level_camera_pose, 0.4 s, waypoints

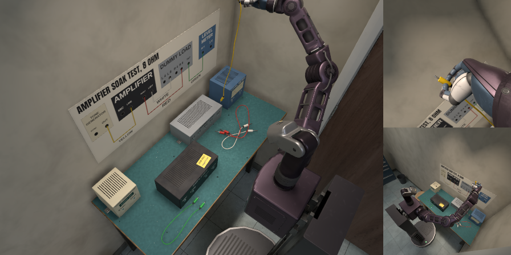R 159 468 983, -98 10 -17, -17 -1 99, 0, tips 15 29 90, 16 47 91, 5 37 53, -9 36 47, -18 35 43. Base. Camera 1234, -1 78 63, 100 2 0
R540617496402510483483499599000t500500500i500500500m500500500r500500500l500500500 B500500500

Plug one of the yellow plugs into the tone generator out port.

R540607495402510483483499599000t501514493i504485490
